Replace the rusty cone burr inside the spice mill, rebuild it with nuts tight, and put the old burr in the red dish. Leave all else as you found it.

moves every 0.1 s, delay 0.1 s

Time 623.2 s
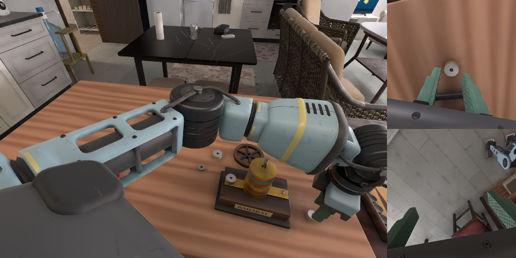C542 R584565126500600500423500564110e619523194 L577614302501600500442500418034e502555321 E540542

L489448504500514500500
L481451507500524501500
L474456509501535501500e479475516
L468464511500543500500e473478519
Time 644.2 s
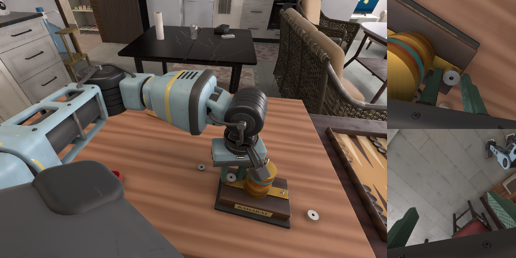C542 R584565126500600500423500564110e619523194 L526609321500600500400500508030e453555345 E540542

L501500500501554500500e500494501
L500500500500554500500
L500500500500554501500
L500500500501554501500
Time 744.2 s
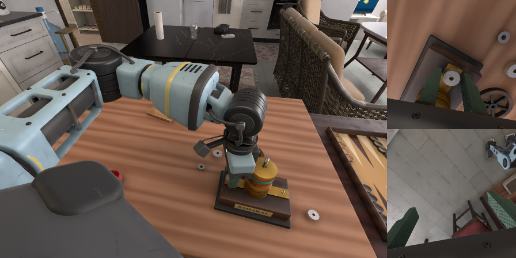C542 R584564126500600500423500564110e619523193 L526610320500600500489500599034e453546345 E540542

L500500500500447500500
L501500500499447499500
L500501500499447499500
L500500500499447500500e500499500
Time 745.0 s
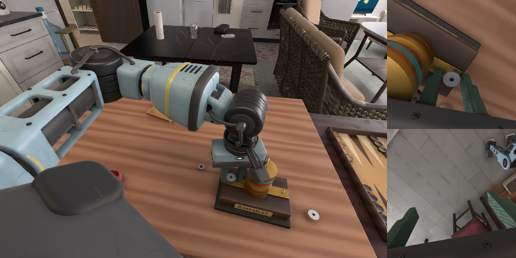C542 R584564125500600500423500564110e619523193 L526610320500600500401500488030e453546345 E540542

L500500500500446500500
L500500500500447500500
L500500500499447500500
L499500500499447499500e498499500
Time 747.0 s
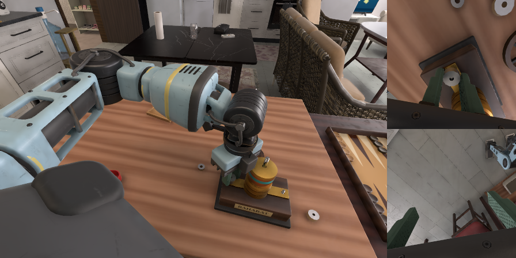C542 R584564126500600500423500564110e619523193 L526610320500600500588500548025e453547345 E540542

L500499500501554500500
L500499500501554500500e500496500
L500499500501554500500
L501500500501554500500
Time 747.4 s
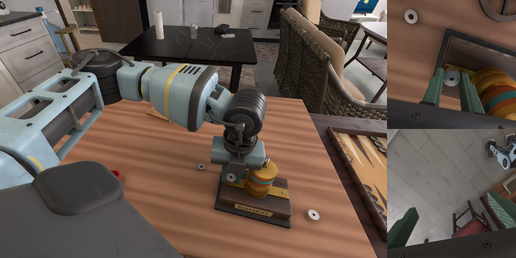C542 R584564125500600500423500564110e619523193 L526610320500600500596500471025e453547345 E540542

L501500500501555500500
L501500500501555500500e501497500
L501500500501554500500
L501500500501554500500
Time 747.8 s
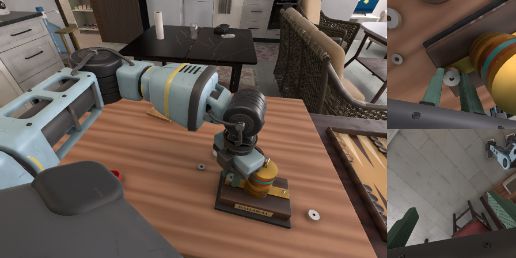C542 R584564125500600500423501564110e619523193 L526610320500600499544499410025e453547345 E540542

L501500500502554500500
L501500500502554500500e501497500
L501500500501554500500
L501500500501554500500
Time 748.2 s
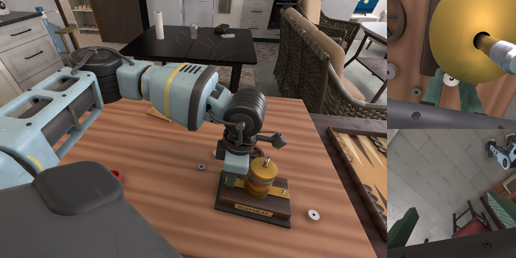C542 R584564125500600500423501564110e619523193 L526610320500600499466499406025e453547345 E540542

L501500500501554500500
L501500500502555500500e501496500
L501500499501555499500
L501500499501554499500
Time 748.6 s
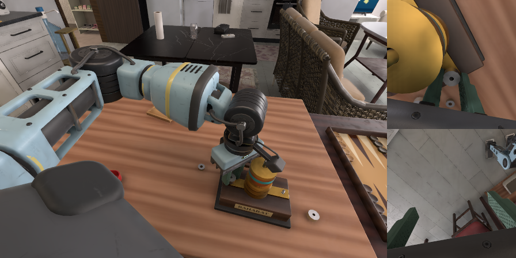C542 R584564125500600500423500564110e619523193 L526610320499600500408499460025e453546345 E540542

L501500499501552499500
L500500500500493500500
L500500501
hold
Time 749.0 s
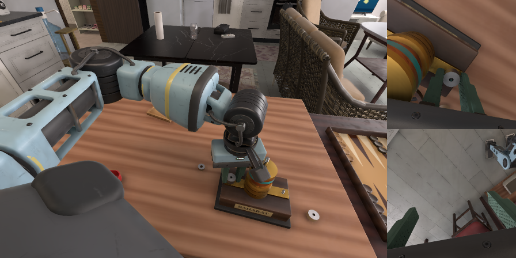C542 R584564125500600500423500564110e619523193 L526610320500600500401500488024e453547345 E540542

hold
hold
L500500501500511500500e500496500
L500500501500523500500
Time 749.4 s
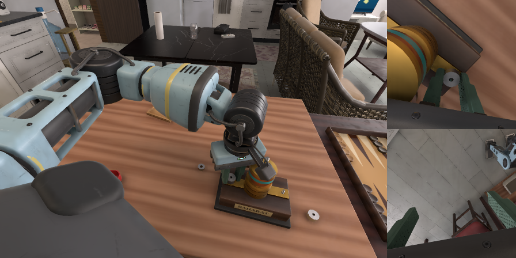C542 R584564126500600500423500564110e619523193 L526610320500600500401500484024e453547345 E540542

L500500501500528500500
L500500501500527500500
L500500501500518500500
hold
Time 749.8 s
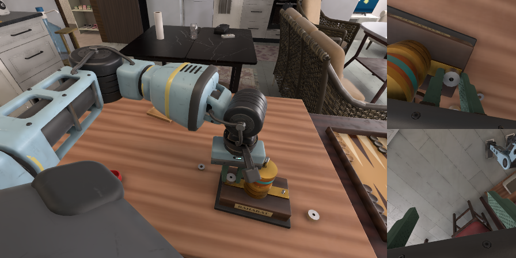C542 R584564126500600500423500564110e619523193 L526610320500600499402500520024e453546345 E540542

hold
L500500500500503500510
L500500500500502500506
hold
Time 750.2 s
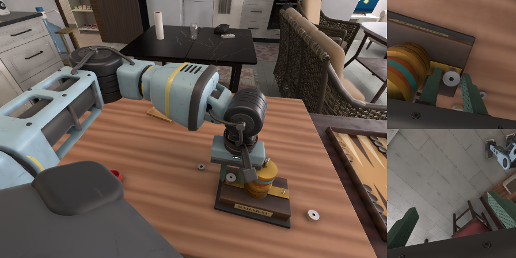C542 R584564125500600500423500564110e619523193 L526610320500600499403500523032e453546345 E540542

L500500500
L500499500
L500493500
L500484500
L498472500
L497462500
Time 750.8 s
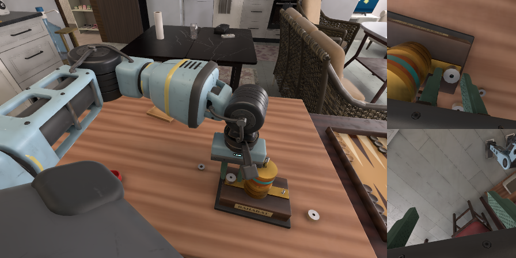C542 R584564125500600500423500564110e619523193 L526606320500600499403500524030e453545345 E540542

L500453500500494500500e500475498
L506449498500486500500e507471497
L519455493500473500500e522473493
L531466488500460500500e532476491
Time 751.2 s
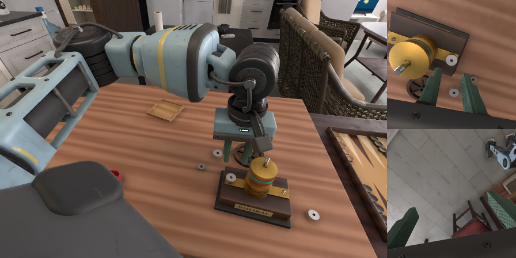C542 R584564125500600500423501564110e619523193 L526587320500600499401500514030e453535344 E540542

L540481486499453500500
L544493485499450500504
L545503484500449500500
L545506484500449500500
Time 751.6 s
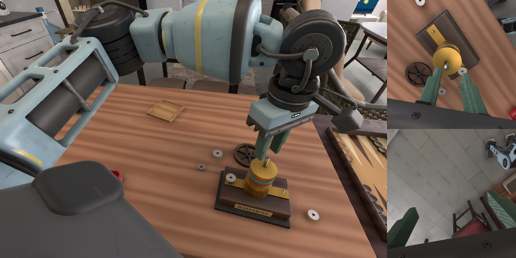C542 R584565126500600500423501564110e619523193 L542578315500600499413499450034e469528339 E540542

L545511485500449500500e542497479
L545515485500449500500e540499477
L544522485500451499500
L540532486500454499500
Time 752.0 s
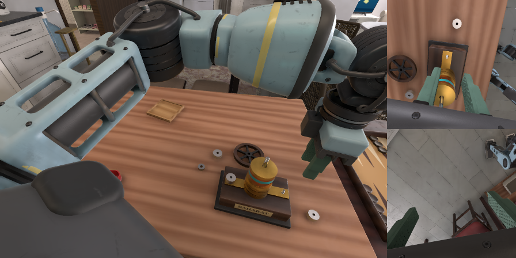C542 R584564126500600500423501564110e619523193 L562582308499600500472499404034e488526330 E540542

L532543490500463500500
L523549493500474500500
L513552496500485499500
L506550499500493499500
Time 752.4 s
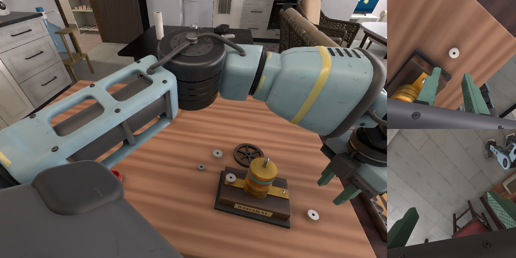C542 R584565126500600500423500564110e619523194 L576599303499600500527500404034e502535321 E540542

L502538500
L500524500
L499511500
hold
